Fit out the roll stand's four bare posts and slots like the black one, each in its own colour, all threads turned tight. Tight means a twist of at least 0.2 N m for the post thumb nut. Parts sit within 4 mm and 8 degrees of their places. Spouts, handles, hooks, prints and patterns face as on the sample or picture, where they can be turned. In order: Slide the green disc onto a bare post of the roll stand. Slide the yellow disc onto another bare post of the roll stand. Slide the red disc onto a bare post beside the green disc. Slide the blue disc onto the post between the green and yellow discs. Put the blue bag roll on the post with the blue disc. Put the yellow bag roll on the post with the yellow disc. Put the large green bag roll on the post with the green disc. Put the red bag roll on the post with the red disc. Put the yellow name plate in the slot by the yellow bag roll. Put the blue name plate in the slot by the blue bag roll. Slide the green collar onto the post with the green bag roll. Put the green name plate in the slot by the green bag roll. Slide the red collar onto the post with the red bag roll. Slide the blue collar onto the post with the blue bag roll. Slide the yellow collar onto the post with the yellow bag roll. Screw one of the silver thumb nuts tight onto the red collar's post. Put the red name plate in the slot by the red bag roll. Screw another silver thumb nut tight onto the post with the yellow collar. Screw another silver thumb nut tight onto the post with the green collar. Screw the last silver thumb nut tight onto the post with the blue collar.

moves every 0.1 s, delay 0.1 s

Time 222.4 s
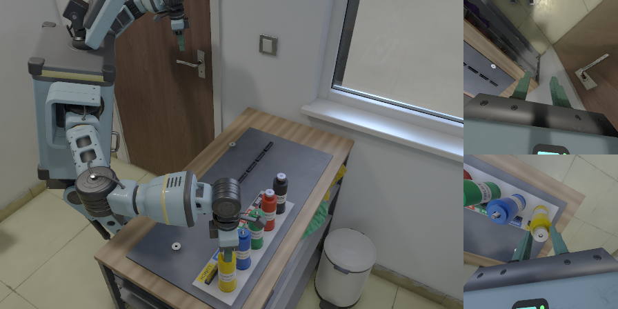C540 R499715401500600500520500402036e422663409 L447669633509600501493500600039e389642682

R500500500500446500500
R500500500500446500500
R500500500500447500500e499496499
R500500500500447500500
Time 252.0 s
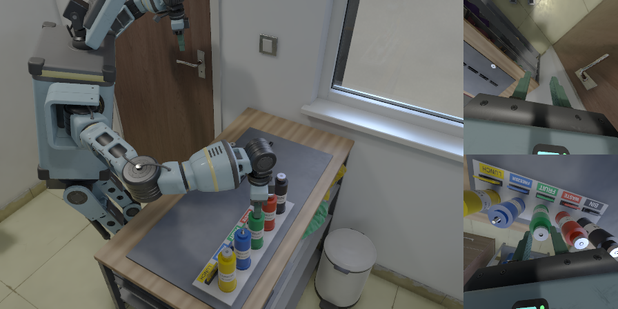C540 R521714439500600500502500600037e445667425 L447669633509600501493500600039e389642682

R500501500500504500481
R500501500500523500500
R500500500500543500500
R500500500500551500500e500498500
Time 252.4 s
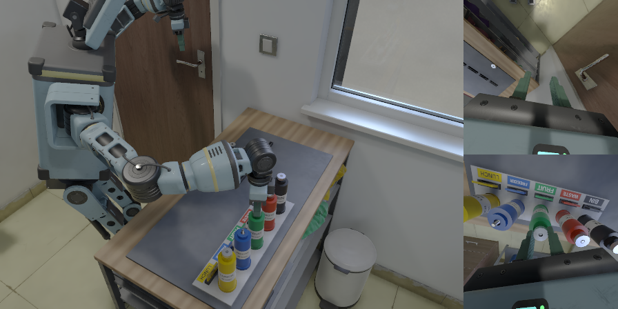C540 R521714439500600500526500597026e445668425 L447669633509600501492500600039e389642682

R500500500500553500500
R500500500500554500500
R500501500500554500500
R500501500500554500500
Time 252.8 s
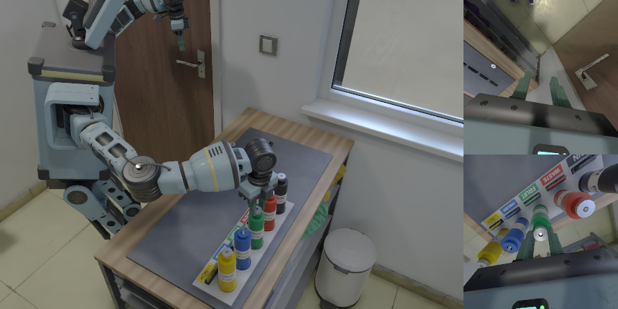C540 R521714439500600500588500548026e445668425 L447669633509600501493500600039e389642682

R500501500500554500500
R500501500501553500500
R500501500500553500500
R500501500500554500500
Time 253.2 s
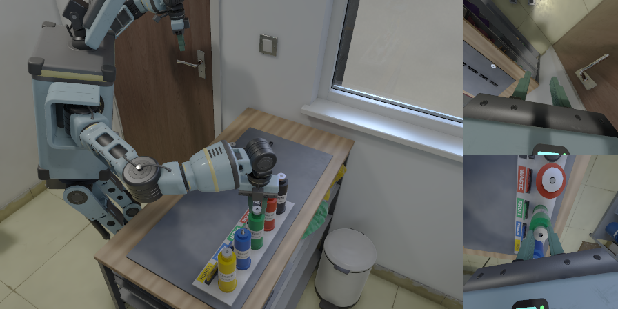C540 R521714439500600500595500469026e445668425 L447669633509600501492500600039e389642682

R500501500501554500500
R500501500500554500500
R501501500500554500500e499498499
R501501500500554500500
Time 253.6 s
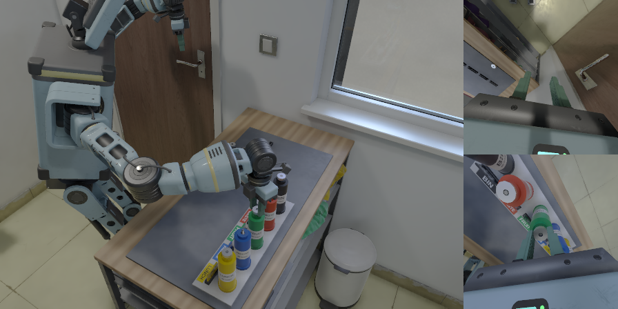C540 R521715439499600500542500409026e445669425 L447669633509600501493500600039e389642682

R501501499500554499500
R501501499500553499500
R501501499500554500500
R501501499500554500500
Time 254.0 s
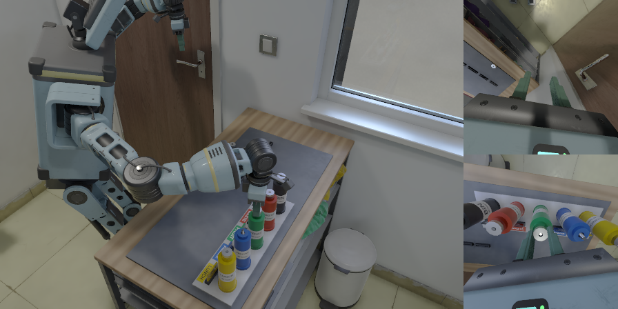C540 R521715439499600500463500407026e445669425 L447669633509600501493500600039e389643682

R501501499500554499500
R501501499500553499500
R501501499500554500500
R501501499500554500500
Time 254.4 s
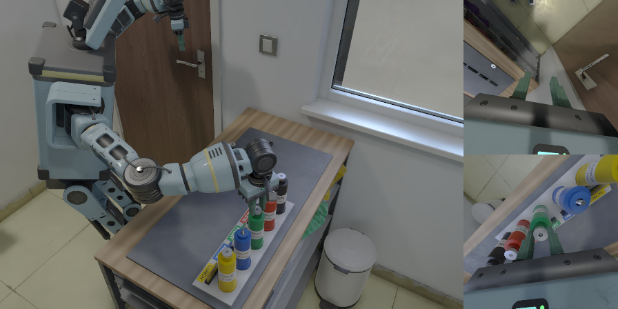C540 R521715439499600500407499463026e445670425 L447669633509600501493500600039e389643682

R501501499500554499500
R500501499500554500500
R500501499500554500500
R500501499499554500500
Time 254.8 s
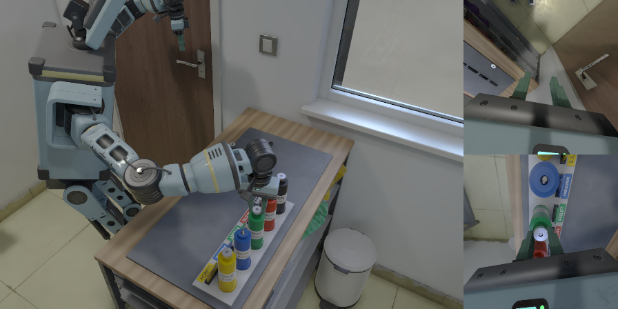C540 R521715439499600500410499543026e445671425 L447669633509600501492500600039e389643682

R500501499500546500510
R500501499500508500500e499497499
R500500499499468500500
R501499500500450500500
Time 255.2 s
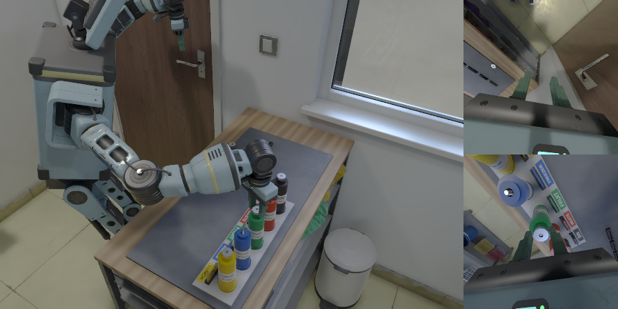C540 R521715439499600500430499571036e445670425 L447669632509600501493500600039e389642682

R500500501500446500500
R500500501500446500500
R500500500500447500500
R500500500500446500500
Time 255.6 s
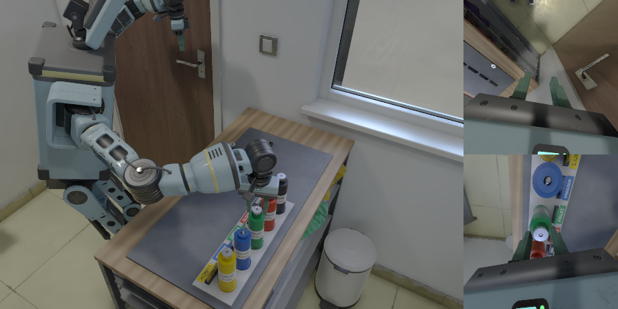C540 R521715439499600500400499508036e445670425 L447669633509600501492500600039e389642682

R500500500500446499500
R500500500500447500500
R500500500500446500500
R500500500500446500500
